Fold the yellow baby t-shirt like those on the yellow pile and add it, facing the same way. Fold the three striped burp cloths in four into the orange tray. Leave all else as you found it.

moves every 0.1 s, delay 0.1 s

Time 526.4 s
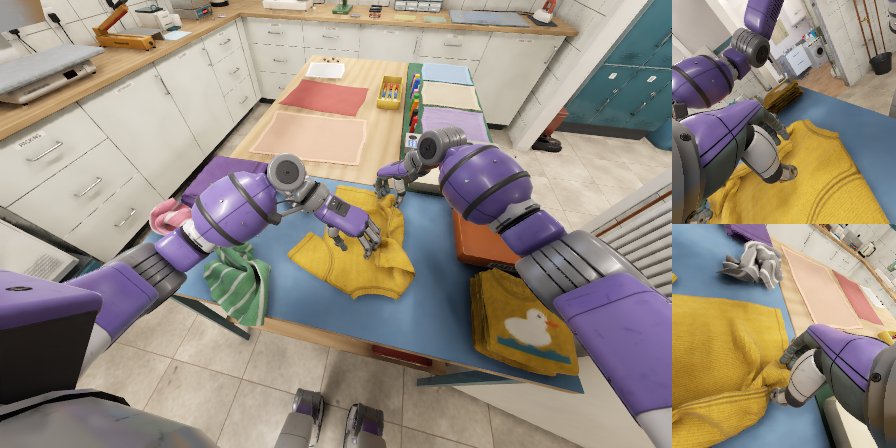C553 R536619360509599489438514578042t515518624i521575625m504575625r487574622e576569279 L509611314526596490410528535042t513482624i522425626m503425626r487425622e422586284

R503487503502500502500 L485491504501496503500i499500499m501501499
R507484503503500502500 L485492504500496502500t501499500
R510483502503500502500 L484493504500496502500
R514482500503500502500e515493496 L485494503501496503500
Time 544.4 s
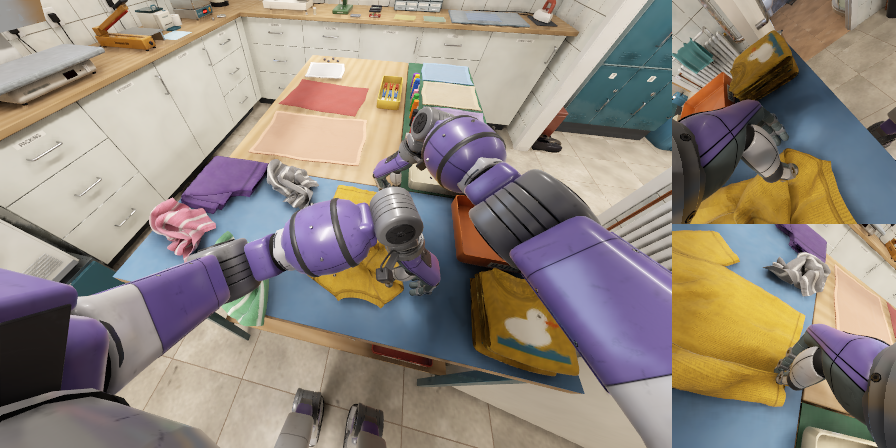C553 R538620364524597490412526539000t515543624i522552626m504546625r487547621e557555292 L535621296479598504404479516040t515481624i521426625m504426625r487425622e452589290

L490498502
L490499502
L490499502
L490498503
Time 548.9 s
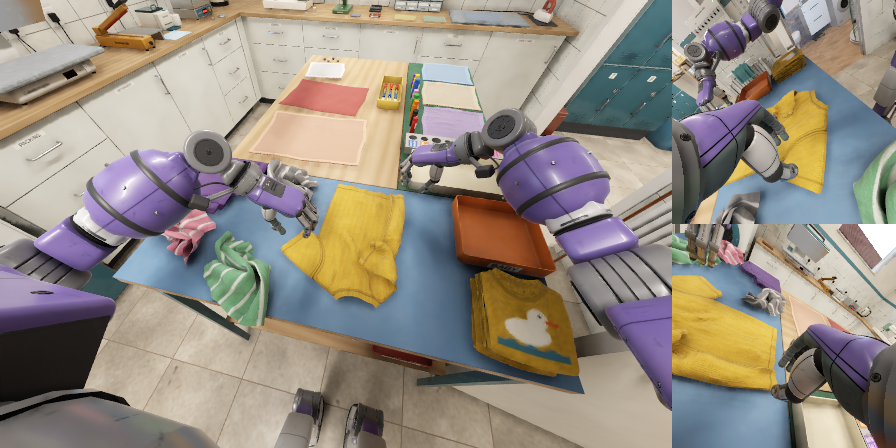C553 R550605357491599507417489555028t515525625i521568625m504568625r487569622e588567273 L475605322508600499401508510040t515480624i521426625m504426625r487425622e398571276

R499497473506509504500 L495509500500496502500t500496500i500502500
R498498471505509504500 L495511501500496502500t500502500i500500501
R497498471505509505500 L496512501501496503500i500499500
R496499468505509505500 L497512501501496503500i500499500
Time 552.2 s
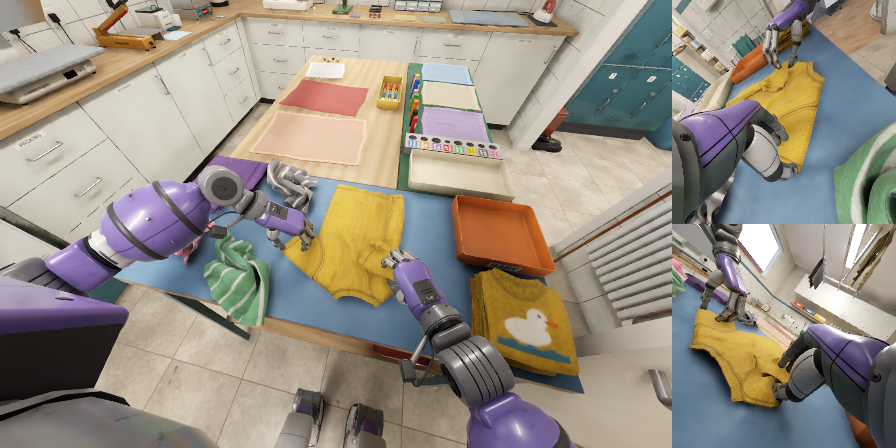C553 R529618303484582555477443579026t515526624i521567625m504568625r487568622e573597190 L472623322500600500400500497039t515480624i521426625m504427625r487426622e397575271

R501501505
hold
R500500501
hold
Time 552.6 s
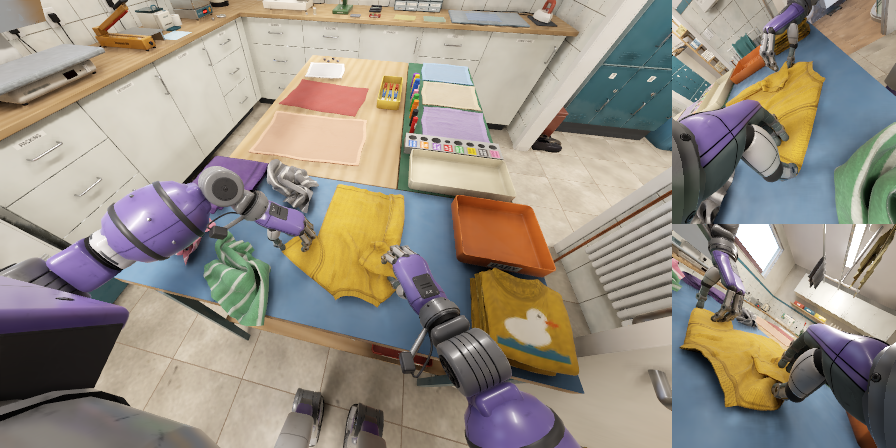C553 R529618305484582555477443579026t515526624i521567625m504568625r487568622e573598191 L472623322500600500400500497038t515480624i521427625m504427625r487426622e398575271

hold
Rt500503500i500497500m500498500r500497500 Lm500500501
Rt500505500i500495500m500496500r500495500 Li500501500
Rt500505500i500495500m500496500r500495500
Rt500505500i500495500m500496500r500495500
Rt500505500i500495500m500496500r500495500 Lm500499500
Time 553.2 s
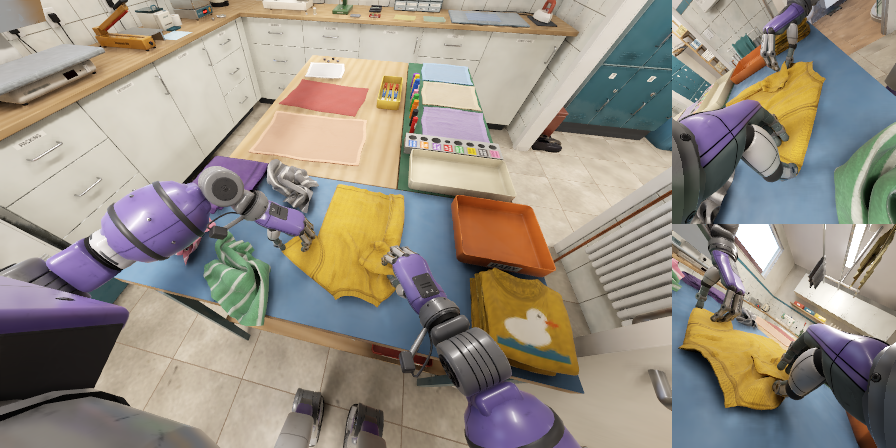C553 R529618305484582555477443579017t515531625i521562625m504564625r487563622e573598191 L472623322500600500400500497038t515480624i521427625m504427625r487426622e397575271

Rt500505500i500495500m500496500r500495500
Rt500505500i500494500m500496500r500494500
Rt500505500i500494500m500496500r500494500 Li500499500
Rt500505500i500494500m500496500r500494500
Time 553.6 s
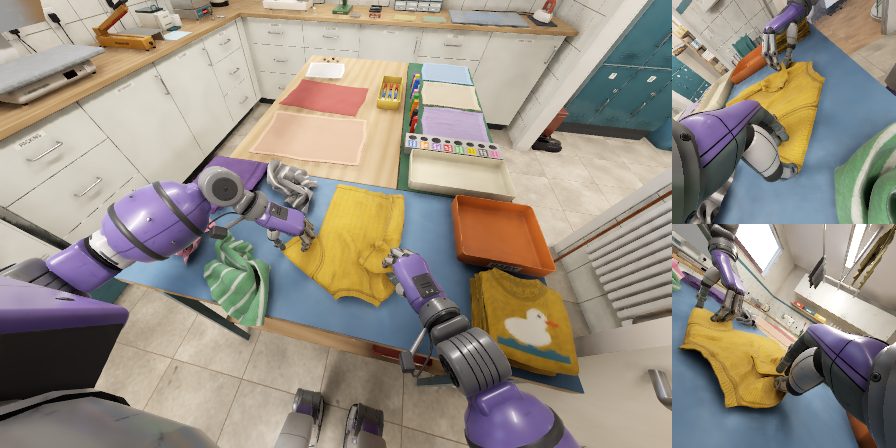C553 R529618305484582555477443579004t515537625i521555626m504559625r487555622e573598191 L472623322500600500400500497038t515480624i521427625m504427625r487426622e397575271

Rt500505500i500494499m500496500r500494500
Rt500506500i500493499m500496501r500494500
Rt500508499i500493498m500495500
Rt500504499i500495499m500495500
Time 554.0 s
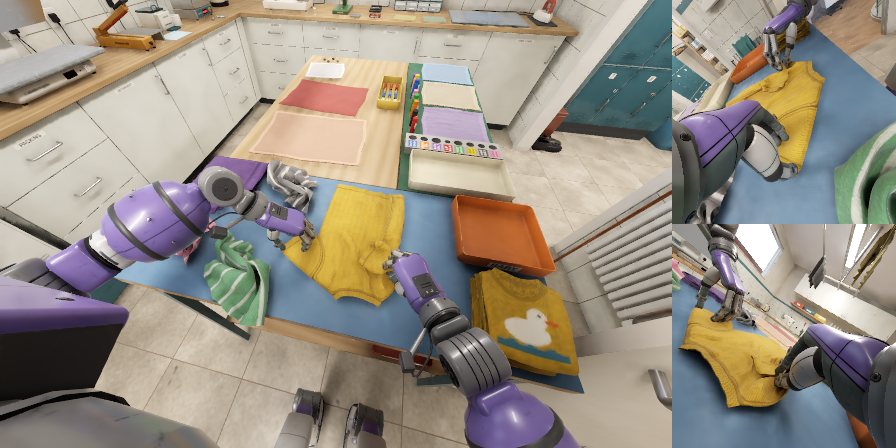C553 R529618305484582555477443579000t515539626i521553626m504555626r487548622e573598191 L472623322500600500400500497038t515480624i521427625m504427625r487426622e397575271

Rt500503498i500497499m500493499 Lm499499500
Rm500493499
Rt500510497i499494498m500498498
Rt501518495i499492497m500498498 Lm500499501
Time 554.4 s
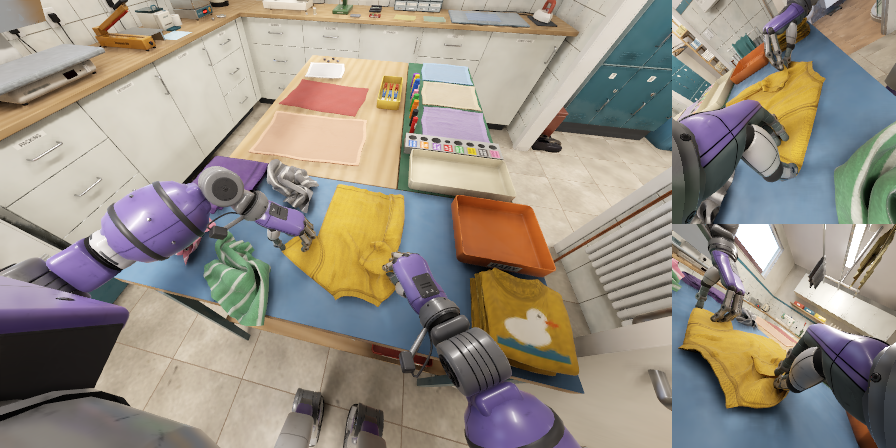C553 R529618305484582555477443579000t515535626i521551626m504549626r487547622e573598191 L472623322500600500400500497039t515480624i521427625m503427625r487426622e397575271

Rt502525492i499489496m500497497
Rt502525491i499488495 Li499500500
hold
Ri497488495m501494497 Li500501500
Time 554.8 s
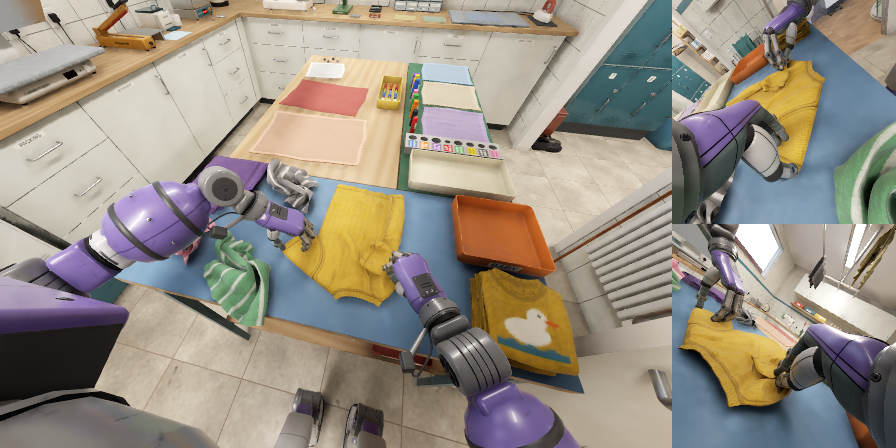C553 R529618305484582555477443579000t513539625i523550626m503552626r487547622e573598191 L472623322500600500400500497038t515480624i521427625m504427625r487426622e397575271

Rt504522492 Li501500500
Lm501499500
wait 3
R497500500500501500500
R495499500
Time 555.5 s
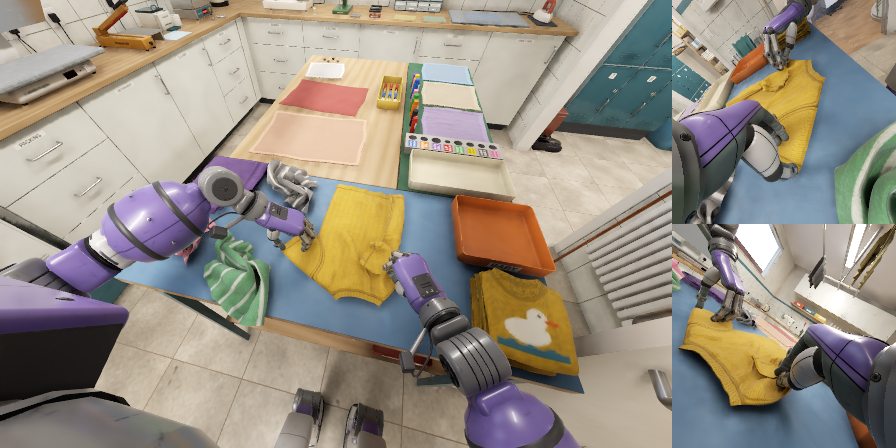C553 R529618305484582555477443579000t512540625i521551626m504552626r487547622e572598191 L472623322500600500400500496038t515480624i521427625m504427625r487426622e397575271

R493499500500501500500
R492500500500502500500
R491501499 Lm499499501
R490501499500501500500
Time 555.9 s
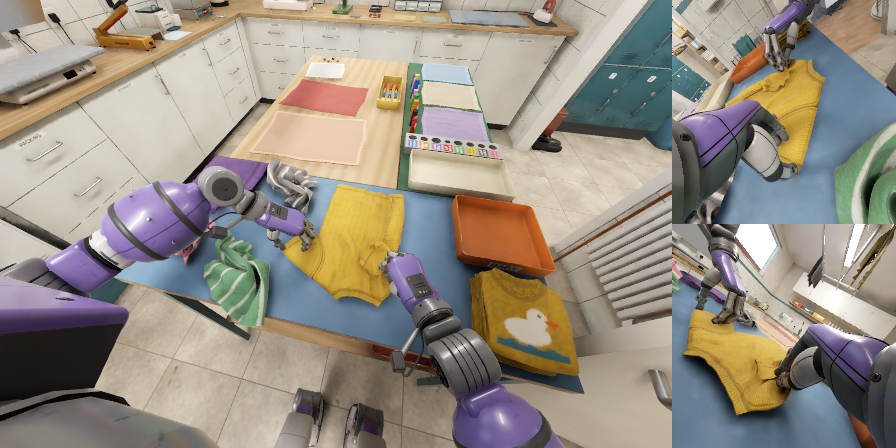C553 R526618305485582555479443579000t512540625i521551626m504552626r487547622e568599190 L472623322500600500400500496039t515480624i521427625m504427625r487426622e397575271

R490501499500501500500
R490502499
R491503499500501500500
R492504499500502500500 Li499500501
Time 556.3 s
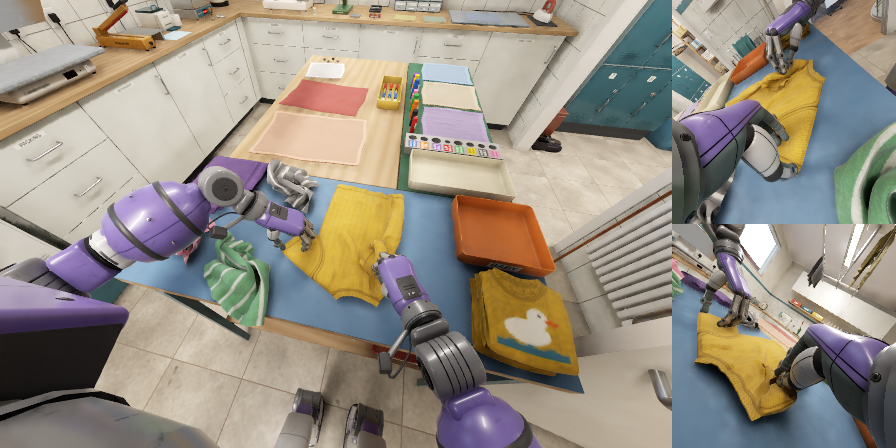C553 R522619304486582556480443579000t512540625i521551626m504552626r487547622e562600189 L472623322500600500400500497038t515480624i521427625m504427625r487426622e398575271

R494504499
R495503499
R497502499 Lm500499500
R499501500
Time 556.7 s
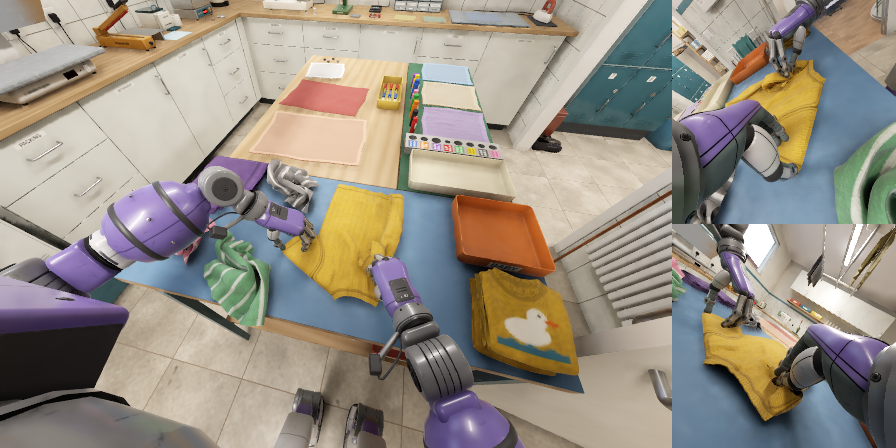C553 R520620304487582556481443580000t512540625i521551626m504552626r487547622e557601188 L472623322500600500400500497038t515480624i520427626m504427626r487426622e398575272

hold
hold
Li501499499
R502499500500500503500
R504498499502500508500 Lm501499500
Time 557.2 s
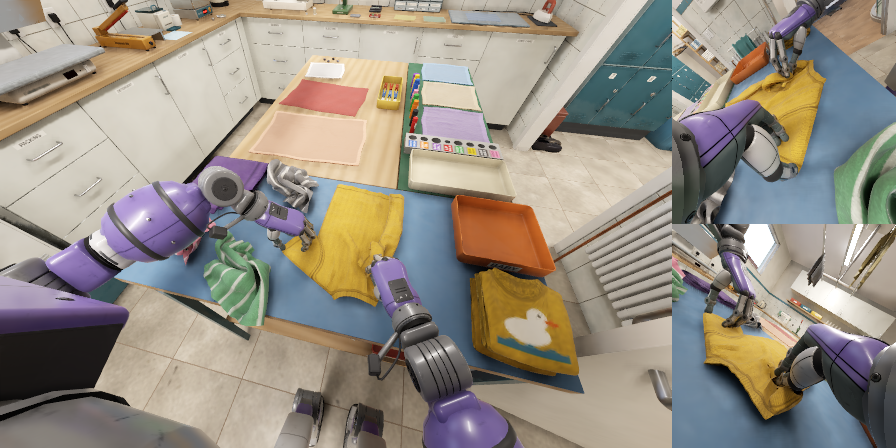C553 R520620304486582556481443580000t512540625i521551626m504552626r487547622e557601188 L472623322500600500400500497038t515480624i521427625m504426625r487426622e397575271

R506497498503500512500
R507497498503500513500
R508495498503500514500
R507494497503500514500
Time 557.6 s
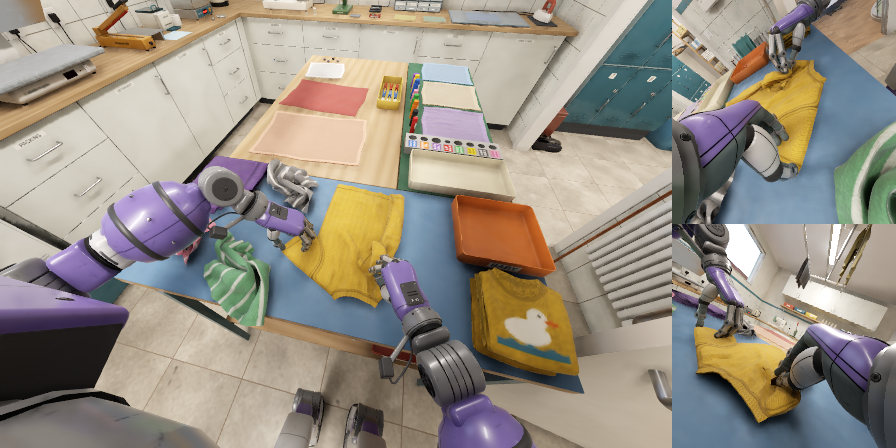C553 R522618303471575559493437577000t512540625i521551626m504552626r487547622e563599186 L472623322500600500400500496039t515480624i521426625m505426625r487426622e397575271

R507493497503500514500
R505493498503500513500
R504493499503500514500 Li500500501m499500501
R503493499503500514500
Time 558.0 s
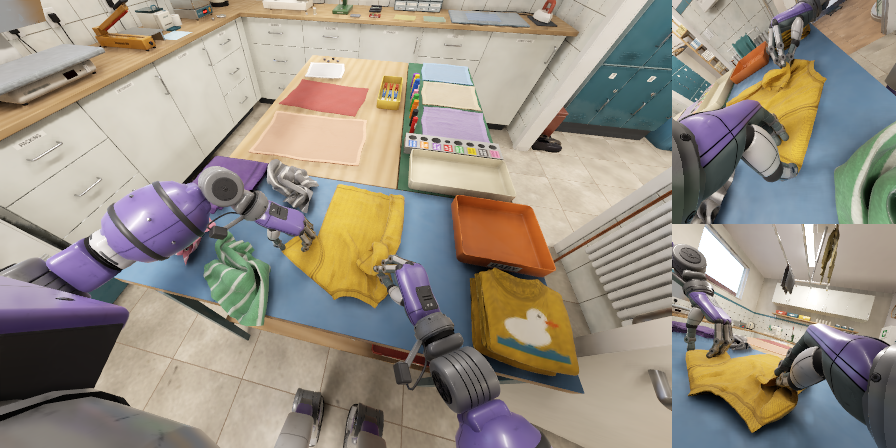C553 R524615302459567562504434575000t512540625i521551626m504552626r487547622e567597185 L472623322500600500400500496039t515480624i521426625m505426625r487426622e397575271

R503494499502500513500
R502495499502500513500
R501496499502500510500 Li499500500
R500498500502500505500
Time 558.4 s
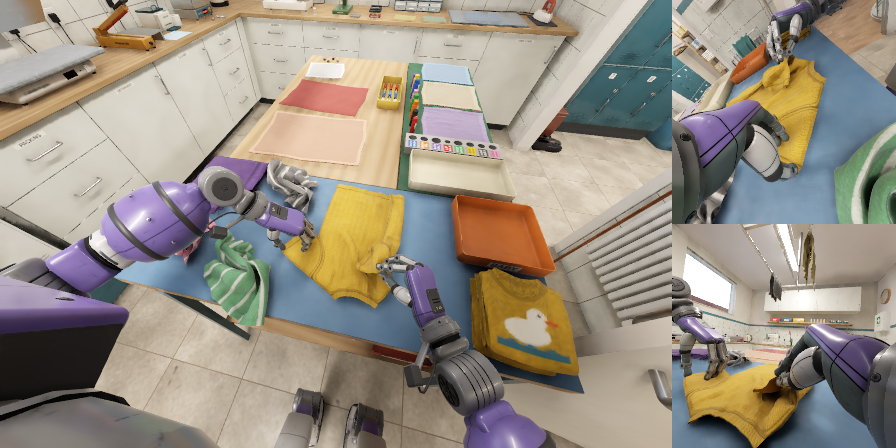C553 R524612302446554564518433572000t512540625i521551626m504552626r487547622e571596184 L472623322500600500400500496038t515480624i521427626m504427626r487426622e397575271

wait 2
Lm500499500
R499500500 Li501499500
R495498501
R491497502
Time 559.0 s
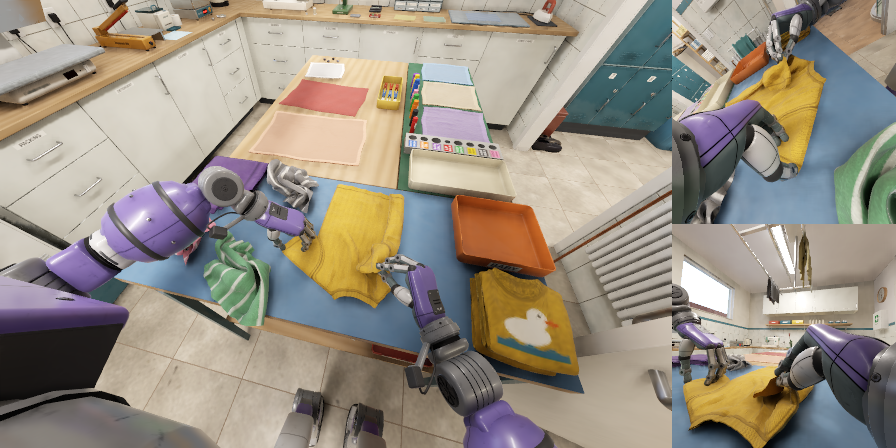C553 R524612302445553565519433572000t512540625i521551626m504552626r487547622e570596184 L472623322500600500400500497038t515480624i521427626m504427625r487426622e397575271

R490497503
R489497502 Li500499499
R488499502 Lm501500500
R489501502
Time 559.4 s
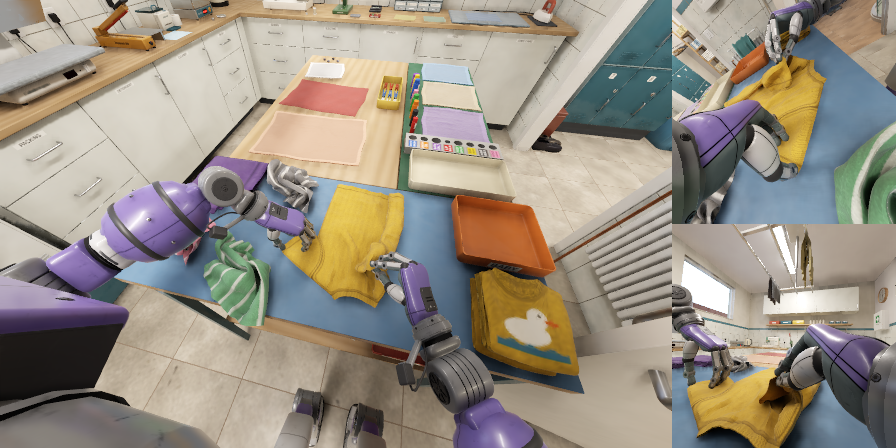C553 R520610303445553565519433571000t512540625i521551626m504552626r487547622e566598185 L472623322500600500400500496039t515480624i521427625m504427625r487426622e397575271

R489502503
R490503502 Lt500499500i500498501r500502500
R493506501499500498500 Lt500495500i500501501m500501500r500505500
R498508500498500495500 Lt500491499i500504500m499503500
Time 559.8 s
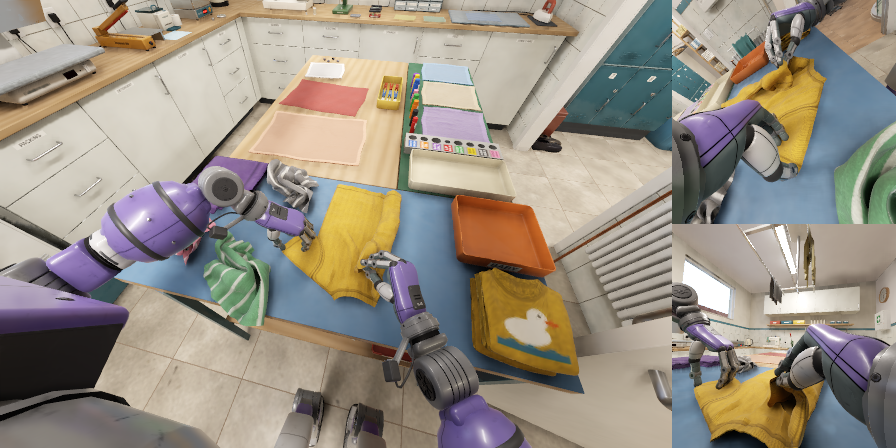C553 R515612303445553565519433572000t512540625i521551626m504552626r487547622e562599186 L472623322500600500400500496039t515479624i521426625m505427625r487427622e398575271

R501509500498500493500 Lt500491498i500505499r500504500
R502509500498500493500 Lt500495499m500503499r500503500
R503509499498500493500 Lt500499500i500502500m500502500r500503500
R504508498499500493500 Lt500502501i500500501
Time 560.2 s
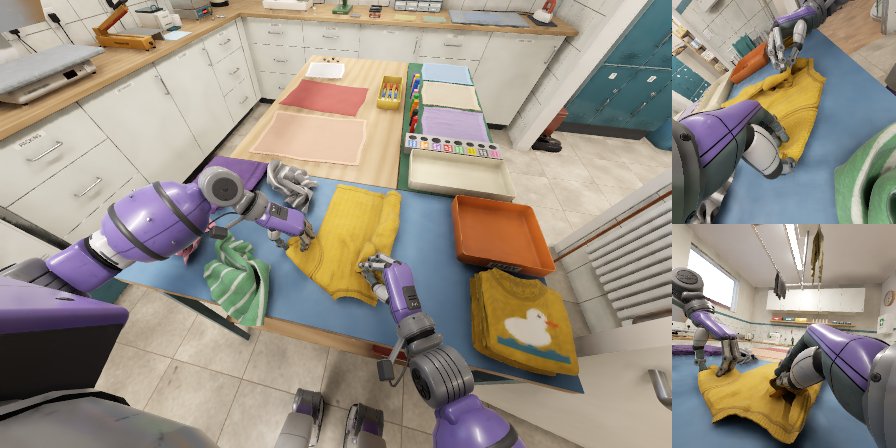C553 R516616303451560563512433573000t512540625i521551626m504552626r487547622e562599186 L472623322500600500400500497026t515471623i521430624m504430624r487432622e397575271

R505507498499500493500 Lt500503501r500502500
R506506498498500493500 Lr500502500
R507505498498500493500 Lm500501500
R507504498499500493500 Lr500502500
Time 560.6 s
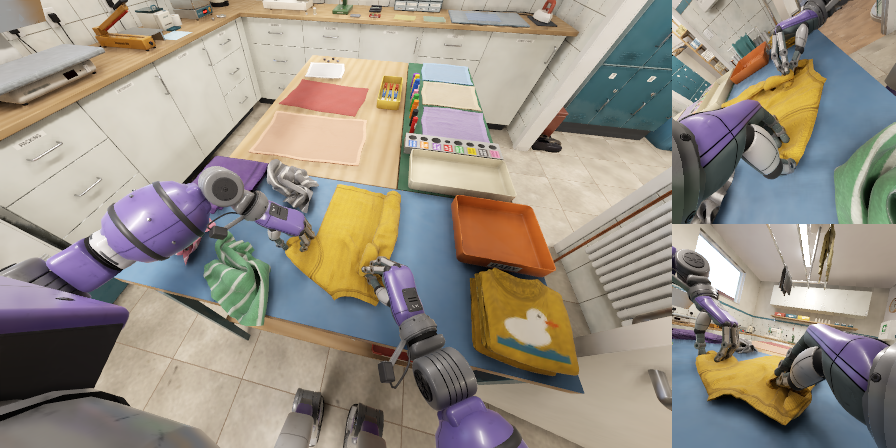C553 R518618303457566562506434575000t512540625i521551626m504552626r487547622e562599185 L472623322500600500400500496028t515473624i521430625m504431625r487434622e397575271

hold
R502500500
hold
R500500500
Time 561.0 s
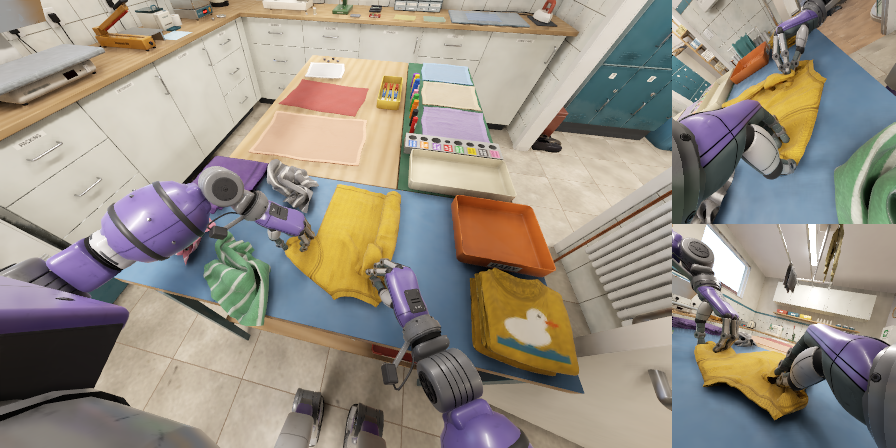C553 R520620302461569561502434575000t512540625i521551626m504552626r487547622e563598185 L472623322500600500400500496028t515473624i521430625m504431625r487436622e397575271

hold
R500499502t504515495i499492497m500497498r500503500
R500498503t503502498i500504500m500504499r500508500
R500498504t503494499i500511501m500508499r500512500
R499498505t503492499i500510499m500508500r501508500
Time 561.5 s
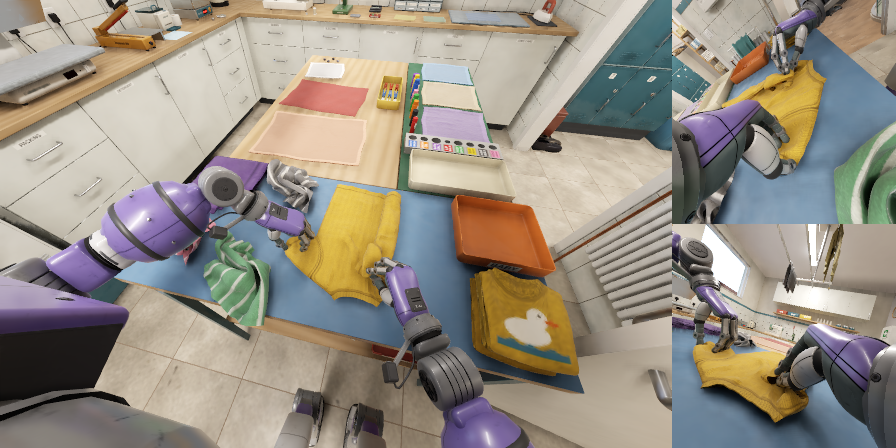C553 R520619303461569561502434575000t512540625i521552626m504553625r487550622e563598185 L472623322500600500400500496028t515473624i521430625m504431625r487436622e397575271

R497498506t502491500i500508499r500507500
R496498506t500496500i500502499
R495498506
R493499506i500499500
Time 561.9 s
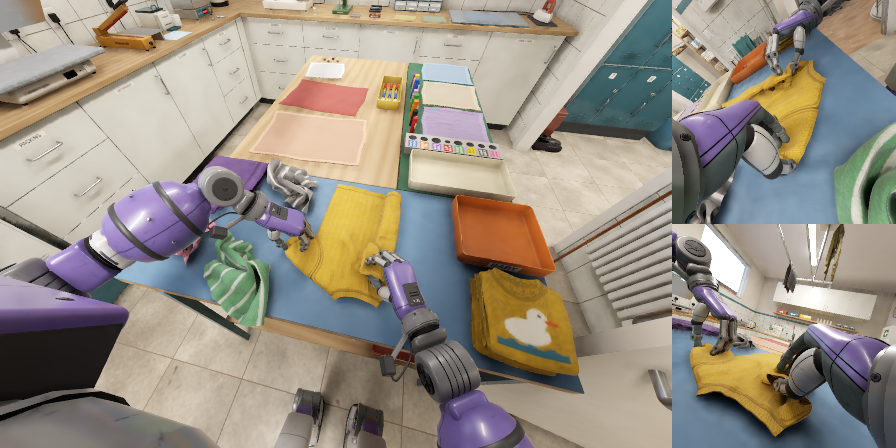C553 R519618305461569561502434575014t515532624i521562625m504561625r487561622e562600188 L472623322500600500400500497028t515473624i521430625m504431625r487436622e397575271

R492500506
R492500507r500498500
R492499507t501505499i500498499m500498499r500495500
R492499507t501509498i499496499m500497499 Lt500501500
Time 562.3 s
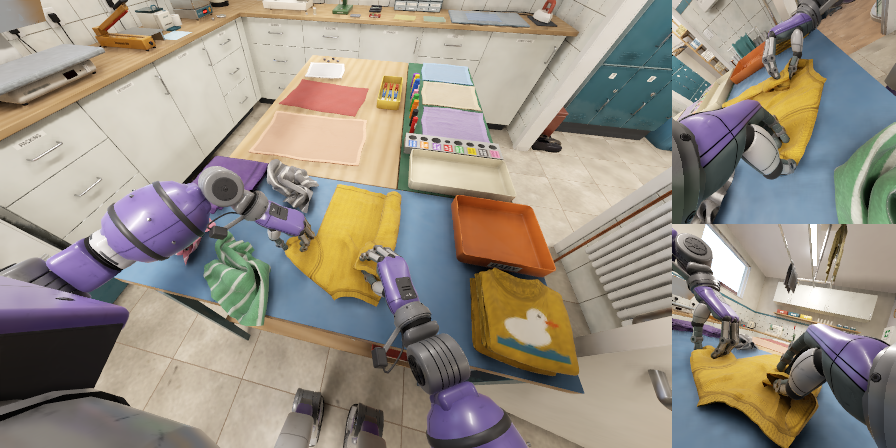C553 R515618308461569561502434575014t515532624i521561625m504561625r487560622e558602191 L472623322500600500400500497028t515473624i521430625m504431625r487436622e397575271

R493500506t501509498i499496499
R492499507
R492499507t500501500m500499500r500499500
R492500507t499498500r500498500
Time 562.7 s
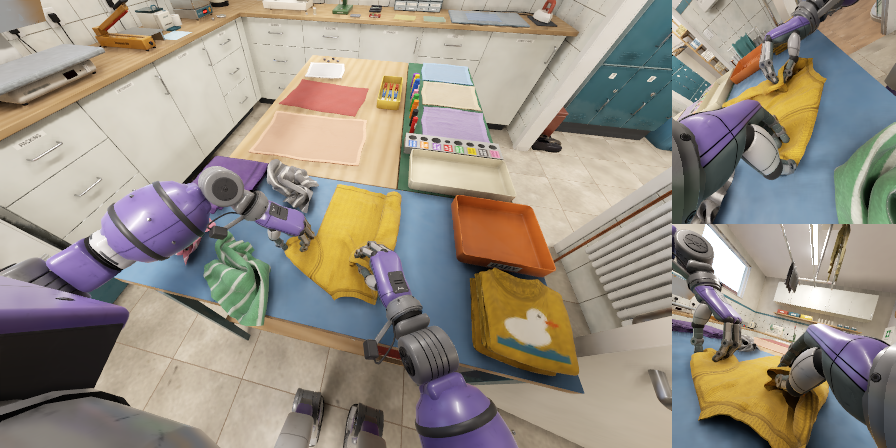C553 R512617311461568561502434575002t516541622i520557624m504558624r487556622e555603194 L472623322500600500400500496029t515474624i521430625m504431625r487436622e397575271

R493500506t499497501i500501501
R493499506t500497501
R495499504t500497501
Rm500500501
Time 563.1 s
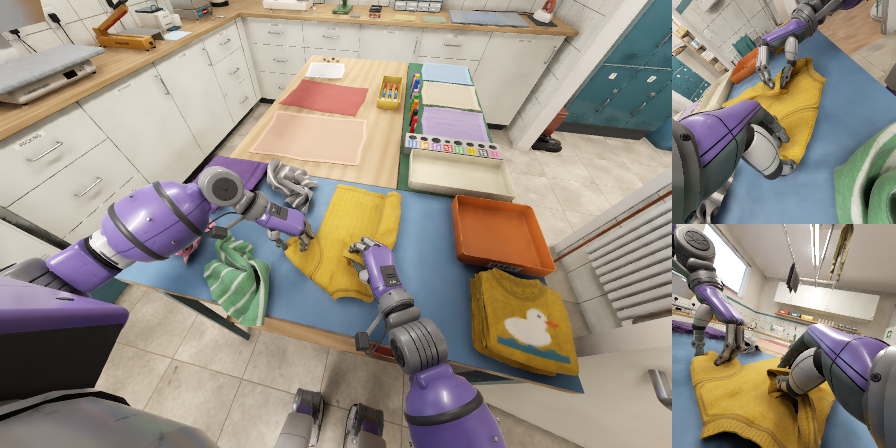C553 R509617313461569561502434575005t515538623i520558625m504558624r487555622e553604195 L472623322500600500400500497029t515474624i521430625m504431625r487436622e397575271

Rr500499500
Rt500499501i501501500
Rt500501500i501500500
Rt500506499i500496499m500498499
Rt501513496i499492498m500496498
Rt501514495i499491497m500495498r500499500
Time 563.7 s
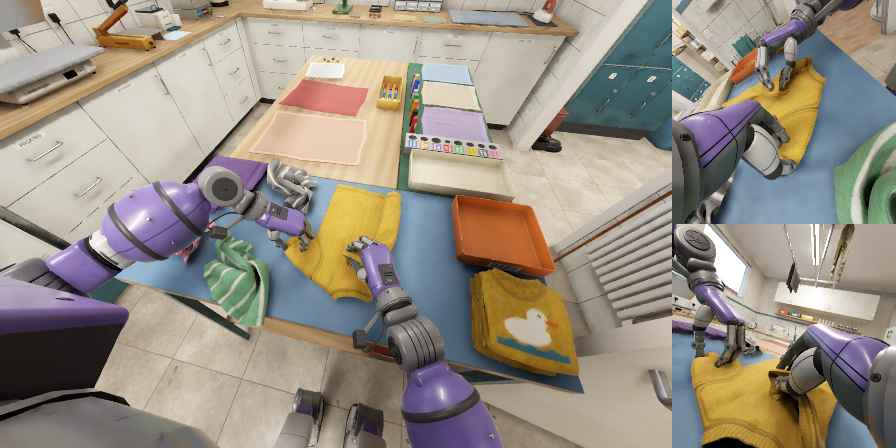C553 R509617314461569561502434575002t515539623i521556625m504557625r487554622e552604196 L472623322500600500400500497029t515474624i521430625m504431625r487436622e397575271

Rt502512495
hold
Rm501497499r500499500
Ri500492497
R500499500
R500495499
R500491497
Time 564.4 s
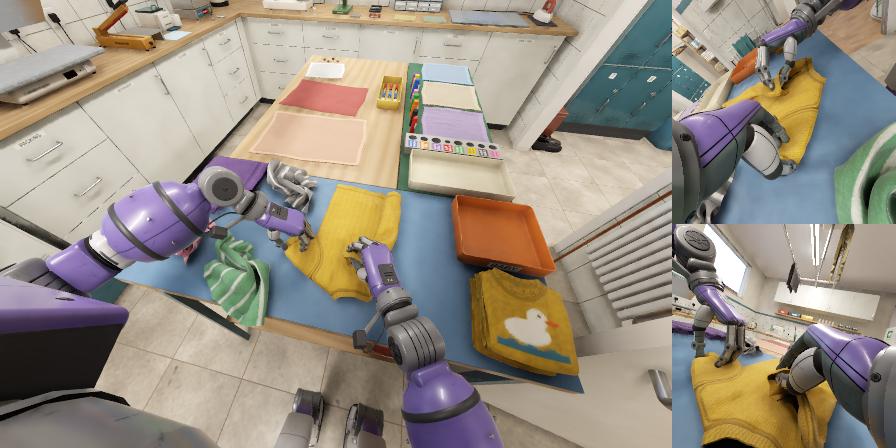C553 R509616313461569561502434575000t516542622i521556625m505555624r487552622e552604196 L472623322500600500400500497029t515474624i521430625m504431625r487436622e397575271

R499488496
R499488496
R499488497
R499488497
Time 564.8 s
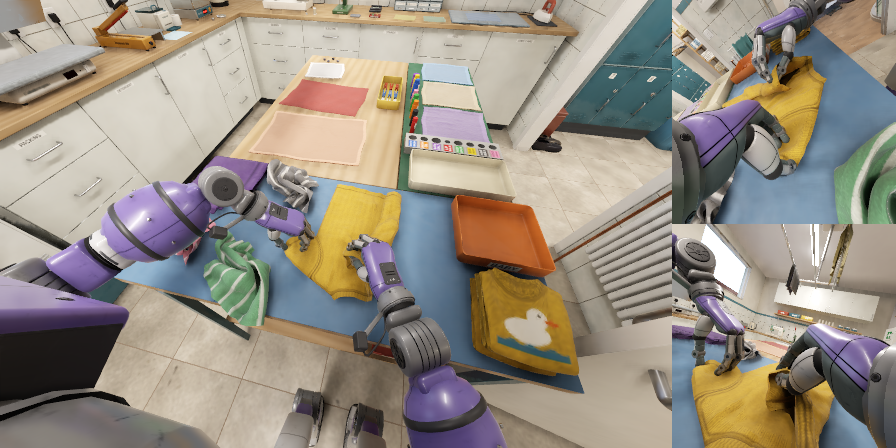C553 R509611312461569561502434575000t516542622i521556625m505555624r487552622e552604194 L472623322500600500400500497029t515474624i521430625m504431625r487436622e397575271

R499488496
R499489496
R499494498
hold
